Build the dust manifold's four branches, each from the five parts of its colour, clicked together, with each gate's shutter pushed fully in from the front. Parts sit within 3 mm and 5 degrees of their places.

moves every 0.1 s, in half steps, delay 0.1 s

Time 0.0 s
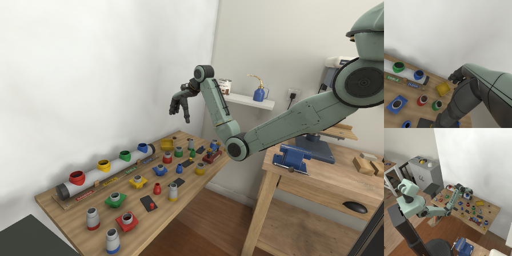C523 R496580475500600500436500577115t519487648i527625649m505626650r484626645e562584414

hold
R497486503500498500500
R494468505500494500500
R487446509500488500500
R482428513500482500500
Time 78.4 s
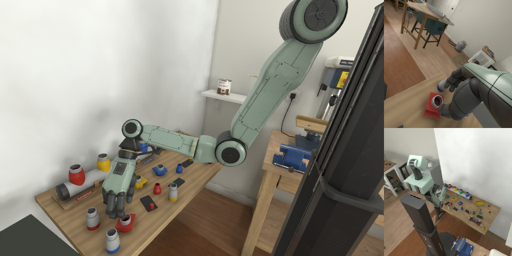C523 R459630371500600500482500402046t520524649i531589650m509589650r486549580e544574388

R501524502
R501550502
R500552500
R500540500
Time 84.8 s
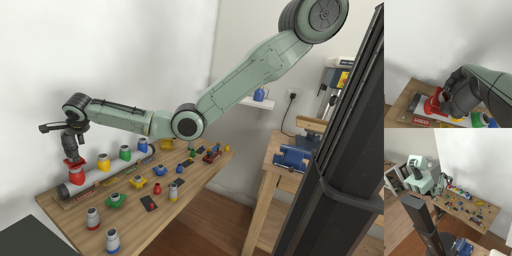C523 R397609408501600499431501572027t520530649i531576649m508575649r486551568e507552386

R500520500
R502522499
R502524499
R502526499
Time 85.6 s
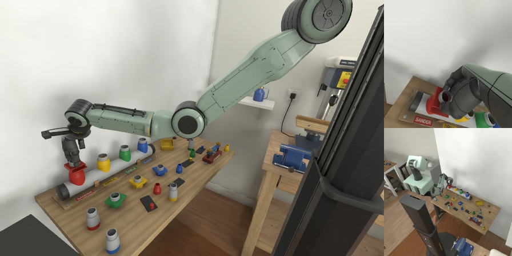C523 R397613408501600499430502572026t519530648i531576648m508574649r486551568e505551386

R504532501501500498500
R502520501502500499500
R502510501
R501504502
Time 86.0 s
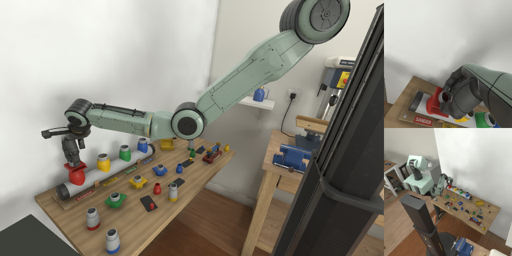C523 R397613408501600498430502572026t519530648i531576649m508574649r486551568e506552386

R501500502
R501498502
hold
hold
R501496502
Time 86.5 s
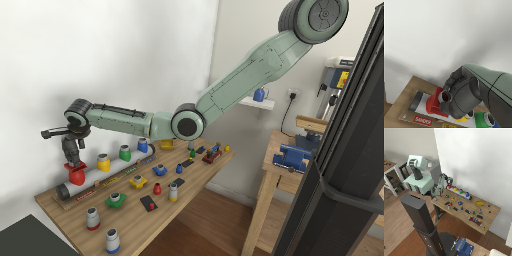C523 R397613408501600499430502572026t520530648i531576649m508575649r486551568e507552386

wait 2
Rt501514497i499495499m500494498
R499498502t500501500i500499500m500499500
Rt500499500i500501500m500501500
hold
R500500500t500501500i500501500m500501500
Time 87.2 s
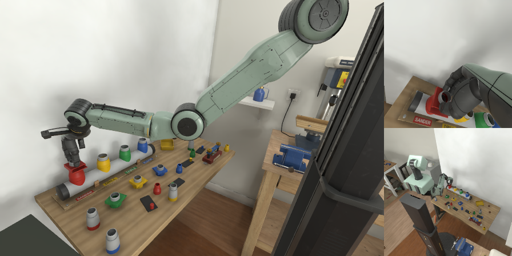C523 R397613409501600499430501572031t520527649i531578649m508576650r486551568e507552386

Rt500500499i500502500m500501500
R500496500t500497499i500505500m500505500r500500501
R500488500t500493500i500510501m500512500r500498505
R500468500500498500500m500511500r500499506
R505452503500496500500t500498500r500499507
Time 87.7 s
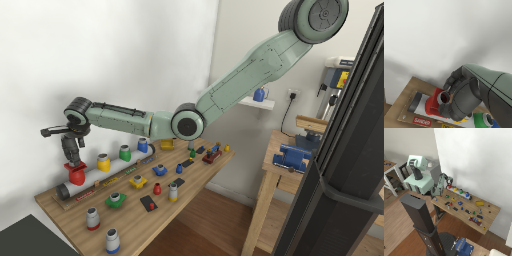C523 R397610409501600499430501571046t520521649i531587650m508586650r486550572e507552386

R523450517500486500500t500501500i500502500m500503500r500499506
R543458530500476500500t500502500r500499505
R560478538500470500500r500499503
R574502538500468500500
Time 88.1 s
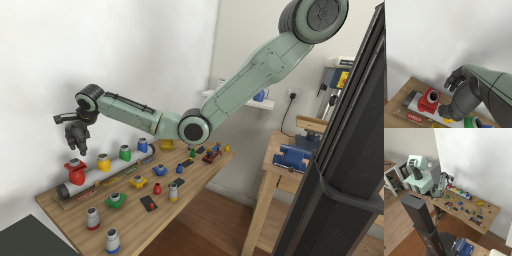C523 R405601414500600500419500559047t520522649i531589650m508589650r486549579e516559390

R582522534500466500500r500500501
R580532530499464498500
R579534525499464498500
R576534521500464500500
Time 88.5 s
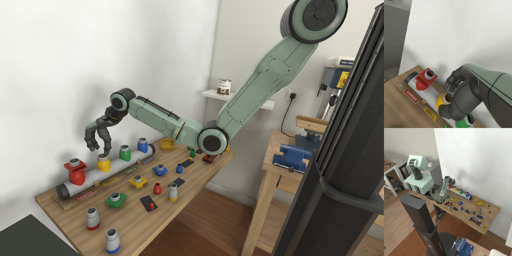C523 R423606420500600500407500535047t520523649i531589650m508589650r486549580e533569393

R575538519500464500500
R575540519498464499500
R577544517498464499500
R576548515500466500500
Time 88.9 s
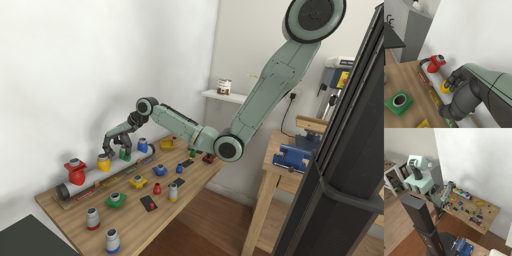C523 R440615424500600500400500508047t520523649i531589650m508589650r486549580e548574394

R571550512500468500500
R562552508500472500500
R545548505500478500500
R526542504499484498500
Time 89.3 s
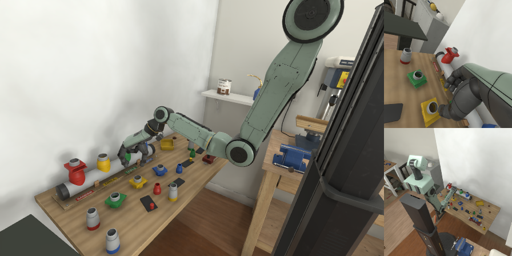C523 R453626426499600500401499487047t520523649i531589650m508589650r486549580e557576393

R509526504499492498500
hold
R500500500
hold
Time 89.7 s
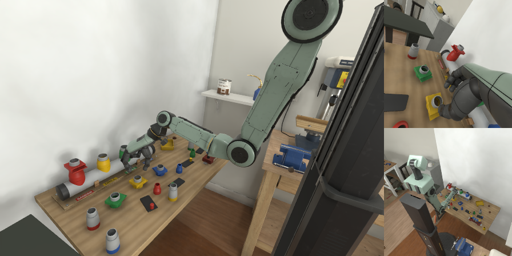C523 R454629427500600500401500483047t520523649i531589650m508589650r486549580e558576393

hold
R500516500
R499542498
R499552498
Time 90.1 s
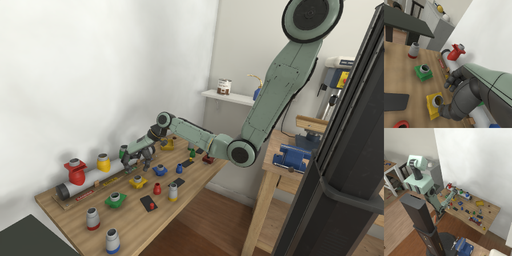C523 R455634426500600500401500483047t520523649i531589650m508589650r486549580e558576393

R500546500
R500534500
R500524500
R500512500
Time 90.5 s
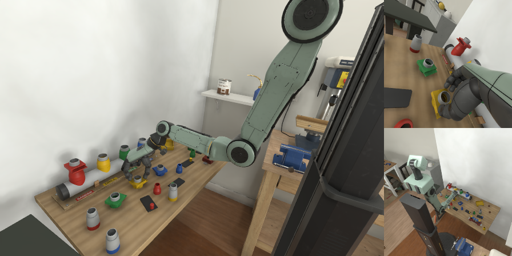C523 R454642426500600499401500483047t520523649i531589650m508589650r486549580e557576393

R500504500
hold
hold
R500502500t500502500i500498500m500498500
R500506500t500505500i500495500m500495500
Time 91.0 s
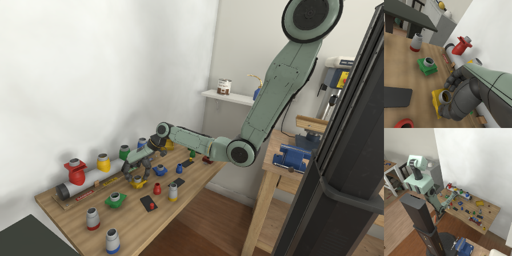C523 R454643426500600500401500483046t520523649i531588650m508589650r486549580e557576393

hold
Ri500495500m500495500
Rt500505500i500495500m500495500
Ri500495500m500495500
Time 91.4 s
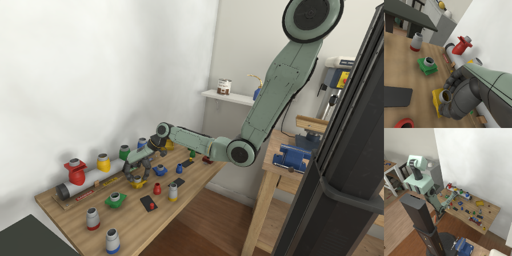C523 R455643426500600500401500483038t520525649i531582650m508582650r486549580e557576393

Rt500506500i500495500m500495500
Rt500506500i500499500m500495500
Rt500506500m500499500
Rt500506500m500501500
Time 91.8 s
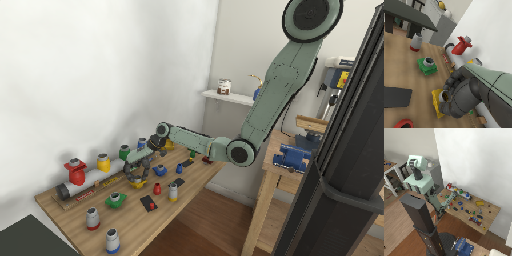C523 R454643426500600500401500483030t520530649i531580650m508579650r486549580e557576393

Rt500506499i499496499m500497499
R500502500t501515496i499491498m500491497r500500497
R500484500500502500500t502525492i498486496m499486495
R498464501500508500500t502528491i498486496m499486494r500500496
R492448500500520500500t502528491i498485496m499485494r500500497
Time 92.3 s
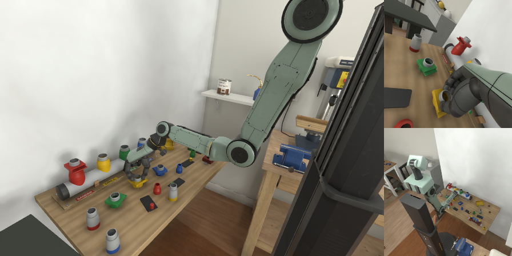C523 R454639427500600500401500486026t520533649i531578650m508577650r486549576e558577393

R485444500500530500500r500500497
R480446501500536500500r500500497
R476450502500536500500r500501497
R474454503500534500500m500486495r500501497
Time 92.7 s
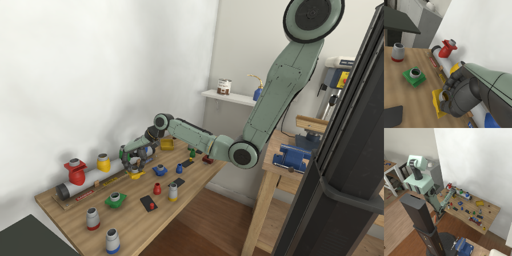C523 R450627427500600500401500511026t520532649i531577650m507577649r486549572e558577391

R472458503500534500500
R472460505500536500500r500501497
R470460506502536499500
R470464504502534499500
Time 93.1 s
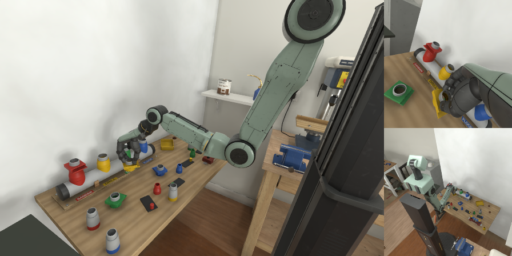C523 R444618428500600500407500538026t520532649i531577650m508577650r486550569e553576391

R469466502500534500500r500501498
R468466502500536500500
R468466504500536500500
R468468504500534500500
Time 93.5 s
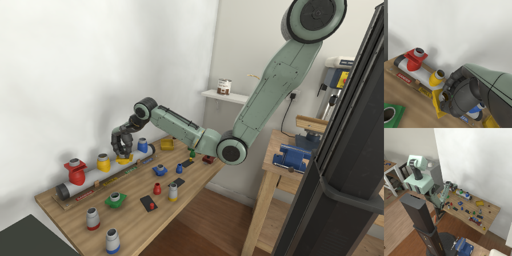C523 R437610429500600500421500562026t520532649i532577650m508577650r486551567e544573392

R466468505500534500500
R462470506500536500500
R460472504500534500500
R458474505502534499500
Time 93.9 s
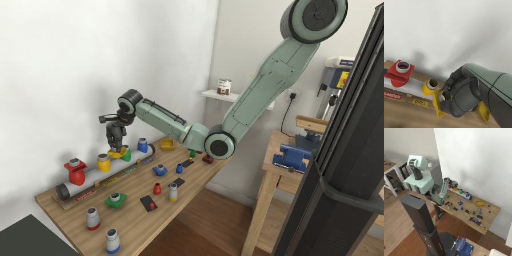C523 R429604430500600499441500580026t520532649i532577650m508577650r486551567e532569392

R456478505502534499500
R452484507500536500500
R452492506500534500500
R458506507500530500500
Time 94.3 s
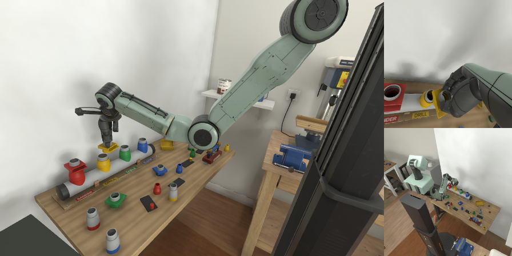C523 R418601432500600500464500593026t520532649i532577650m508577650r486551567e517560392

R468522504500526500500
R482526501500520500500
R494520500502514499500
R500512500
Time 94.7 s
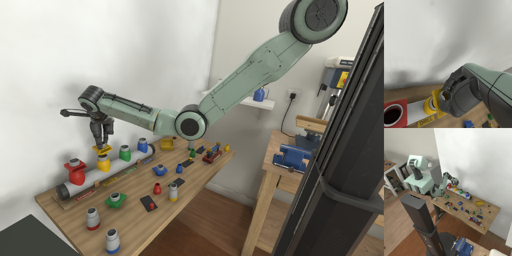C523 R414606432501600500480500598026t520532649i532577650m508577650r486551567e509554392

R501502502501502502500
hold
R500500500
R500502500
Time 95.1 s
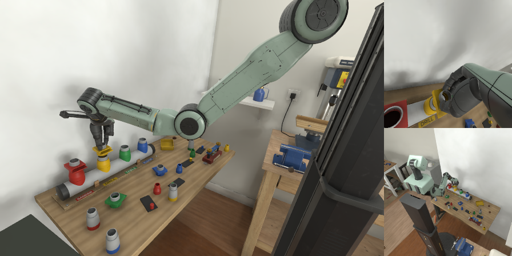C523 R414606432500600500481500598026t520532649i532577650m508577650r486551567e509554392

R501510502498500501500
R501518504497500503500
R501520504
R501520502
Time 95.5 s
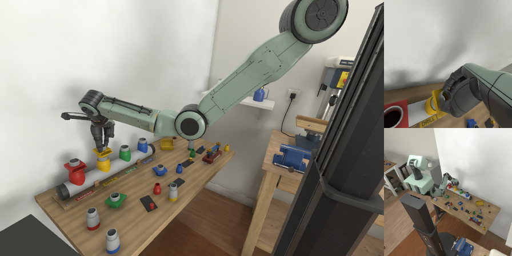C523 R414609433499600499481501598026t520532649i532577650m508577650r486551567e510555392

R500522500
R502532499
R504544499
R503556497501500496500
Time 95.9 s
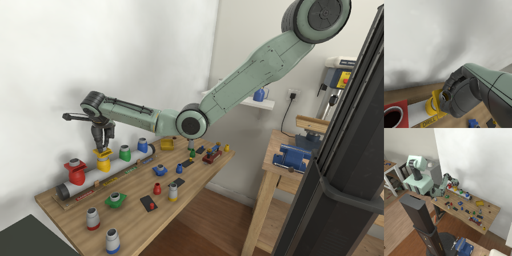C523 R414609433497600498481501598026t519532648i531577650m508577650r486551567e509554393

R505568497
R507578496500500494500
R509580496
R509576496
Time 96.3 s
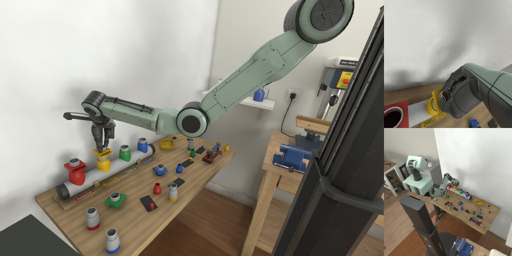C523 R413610433497600496480503598026t519532648i532577650m508577649r486551567e508553393

R507564496
R505552495507502494500
R505542495
R505536497
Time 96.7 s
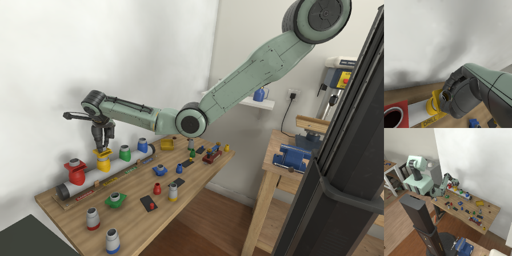C523 R413610433498600496481503598026t519532648i531577650m508577649r486551567e509554393

R503532497506500498500
R503530497
hold
R503530497
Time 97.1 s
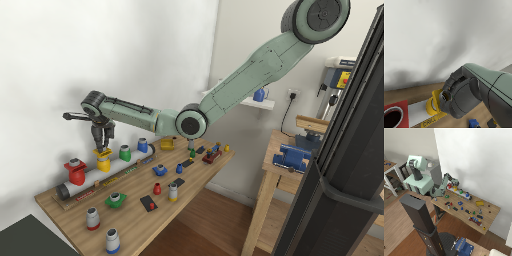C523 R413609433497600498481502598026t519532648i531577650m508577650r486551567e509554393

hold
hold
R503516497
R503502497
R501490498
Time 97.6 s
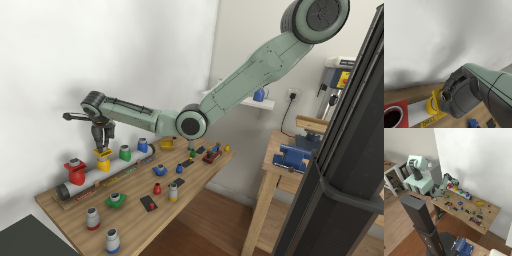C523 R414609433498600498481502598026t520532648i531577650m508577650r486551567e510555392

R501478498
R502480499
R502492499
hold
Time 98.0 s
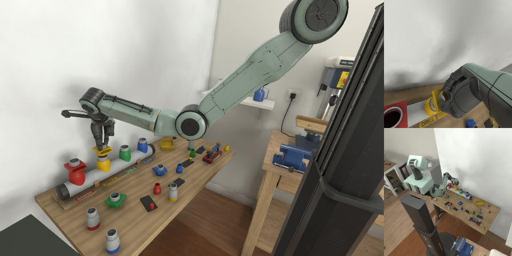C523 R414606433498600499481501598026t520532648i531577650m508577650r486551567e510555392

hold
hold
hold
R501506498502500501500
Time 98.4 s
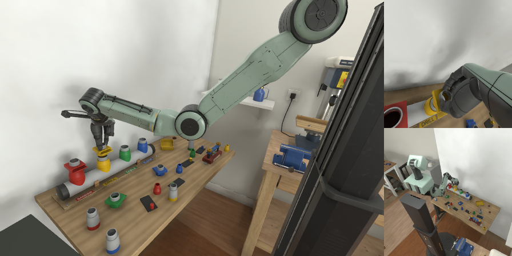C523 R414606433498600499481501598026t520532648i531577650m508577650r486551567e510555392

R501514496505500505500
R501520498
R500520500
R500520500
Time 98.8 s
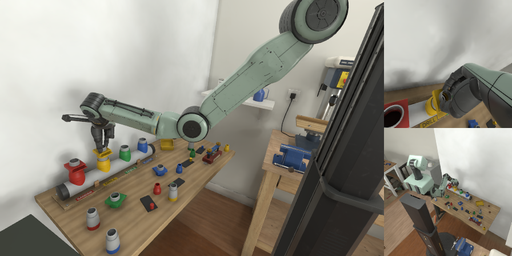C523 R414610432497600501481498598026t520532648i531577650m508576650r486551567e511556391

R500522500
R500526500
R502526499
R504538499499500498500
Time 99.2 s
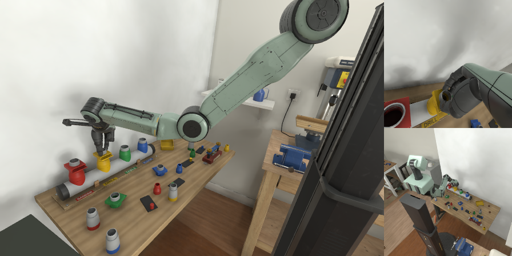C523 R414613432496600502481498598026t520532648i531577650m508576650r486551567e511556391

R504550499
R504552501
R504548499
R502534499
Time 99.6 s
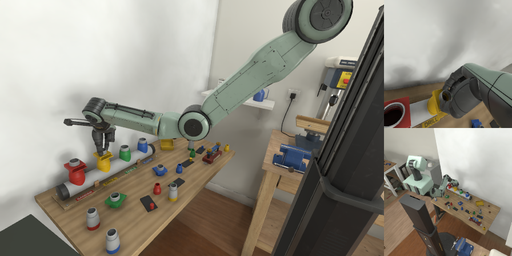C523 R414613432495600500480499598025t520532648i531577650m508576649r486551567e511555392

R502520499503500497500
R500510500
R500504500
R500500500
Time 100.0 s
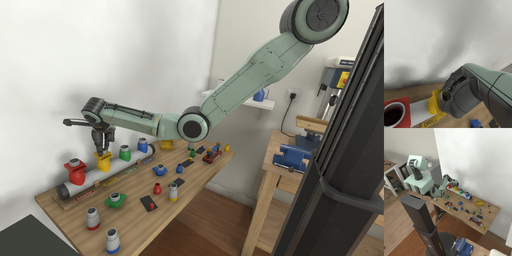C523 R414613432496600501480498598026t520532648i531577650m508576650r486551567e511556391

R500498500
hold
hold
R498496501
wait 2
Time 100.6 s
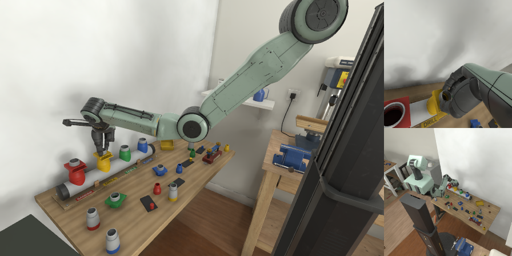C523 R414613432497600502480498598026t520532648i531577650m508576650r486551567e511556391

R500498500t502522494i498490497m500490496
R500500500t500507499i499497499m500496499
Rt500499500i500501500m500501500
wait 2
R500500500t500500499i500501500m500501500
R500496500t500498500i500503500m500503500
R500488500t500494500i500508500m500509500r500499504
R502472499500498500500t500491500i500510499m500511499r500499506
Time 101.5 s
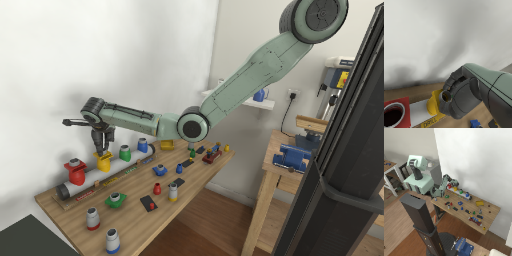C523 R414612432496600502480498598033t520528648i531581650m508580650r486551567e511556391

R503460497500494500500t500494500m500508499r500499507
R512466484500482500500t500499500i499503500m500503500r500499507
R521482472500470500500r500499506
R526496466499464498500r500499504
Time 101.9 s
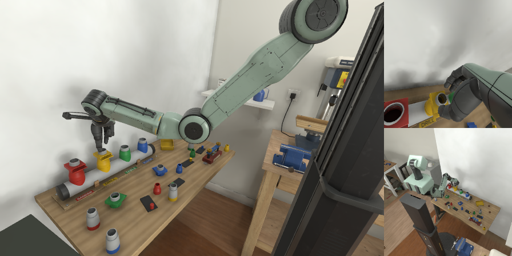C523 R415605430496600501471497596048t519522648i531589650m508590650r486550576e517560390

R526502466499462498500r500499502
R525506469499462498500r500499501
R521506472498462501500
R521506472498464501500
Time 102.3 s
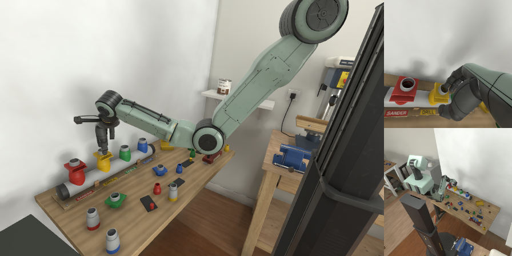C523 R421605422497600501444498583047t520523648i531589650m508590650r486548579e528567389

R521508472499464498500
R520510474499464498500
R520512474500464500500
R520512474500462500500
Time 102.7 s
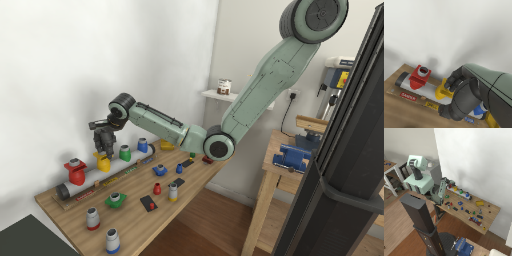C523 R425607416498600500424498564047t520523648i531589650m508590650r486548579e537571389

R520512474499462498500
R519512476498464499500
R517514477498464501500
R517516477500464500500
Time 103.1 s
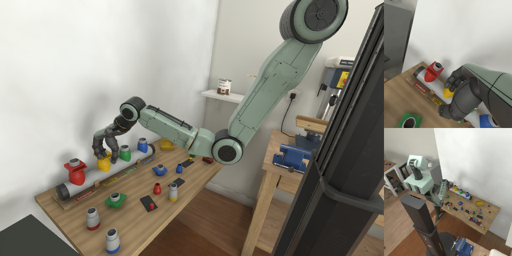C523 R430610411498600499408499540047t520523648i531589650m508590650r486548579e543573389

R519516476500464500500
R519518476500464500500
R517520477499464498500
R517522477499462498500
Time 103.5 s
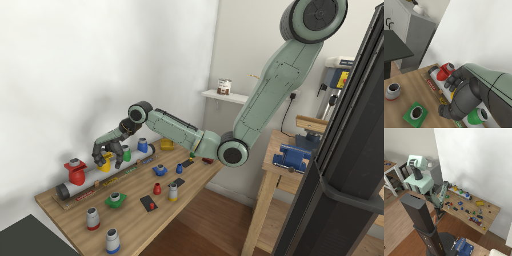C523 R434614405499600499401499513047t520523648i531589650m508590650r486548579e547574389

R517522479500462500500
R515524479500464500500
R515528479500464500500
R514532482499464498500
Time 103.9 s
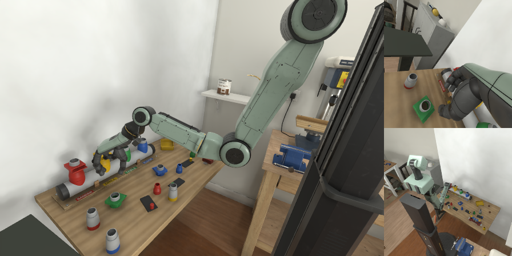C523 R437619400499600500401499484047t520523648i531589650m508590650r486548579e549575390

R512532484499464498500
R509532487500468500500
R508532490500472500500
R505526495500478500500
